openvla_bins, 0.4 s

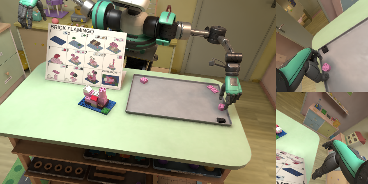R -481 -332 974, -7 77 63, -29 59 -75, 96, tips 15 -12 123, 21 106 124, 4 106 125, -13 107 122, -28 104 102. L 423 52 1014, -7 77 63, 1 -64 77, 38, tips 15 -10 124, 15 -83 126, 6 -43 74, -10 -40 66, -21 -39 59. Base. Camera 1499, 7 -77 -63

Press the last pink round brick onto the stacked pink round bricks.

128 128 128 128 128 128 255 128 128 128 128 128 128 128 128 128 128 128 128 128 128 128 130 129 129 128 128 128 87 128 124 128 128 132 128 128 128 128 128 128 128 128 128 128 128 128 128
